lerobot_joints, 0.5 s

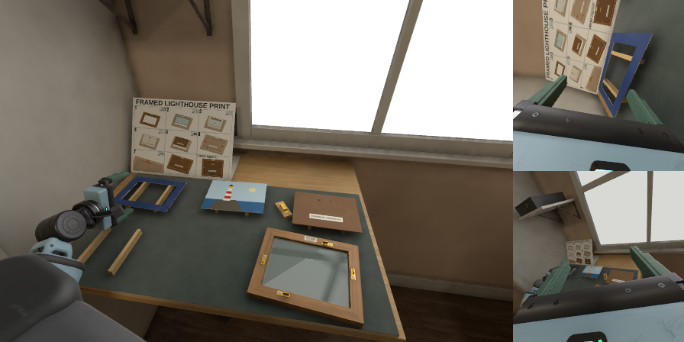R joints 75 41 -20 133 -116 69 33, 437 -133 519, 71 69 -11, 69 -72 -7, 110. L joints 7 27 39 96 53 -39 63, 460 642 109, 93 24 -29, -28 -7 -96, 110. Torso joints 497. Base. Head 26 35. Camera 119 39 589, 74 36 -57, 44 -90 0
{"right_j1.pos": 75.2, "right_j2.pos": 41.4, "right_j3.pos": -19.6, "right_j4.pos": 133.5, "right_j5.pos": -116.1, "right_j6.pos": 68.9, "right_j7.pos": 33.5, "right_grip.pos": 100, "left_j1.pos": 7.4, "left_j2.pos": 27.3, "left_j3.pos": 38.8, "left_j4.pos": 95.9, "left_j5.pos": 53.0, "left_j6.pos": -39.0, "left_j7.pos": 62.7, "left_grip.pos": 100, "t1.pos": 497.5, "forward.pos": 0.0, "left.pos": 0.0, "turn_left.pos": 0.0, "pan.pos": 26.1, "tilt.pos": 34.9}

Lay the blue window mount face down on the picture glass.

{"right_j1.pos": 75.2, "right_j2.pos": 41.5, "right_j3.pos": -19.6, "right_j4.pos": 133.5, "right_j5.pos": -116.1, "right_j6.pos": 68.9, "right_j7.pos": 33.5, "right_grip.pos": 100, "left_j1.pos": 11.5, "left_j2.pos": 28.1, "left_j3.pos": 34.9, "left_j4.pos": 87.6, "left_j5.pos": 55.1, "left_j6.pos": -34.5, "left_j7.pos": 58.0, "left_grip.pos": 100, "t1.pos": 497.4, "forward.pos": 0.0, "left.pos": 0.0, "turn_left.pos": 0.0, "pan.pos": 26.1, "tilt.pos": 34.9}
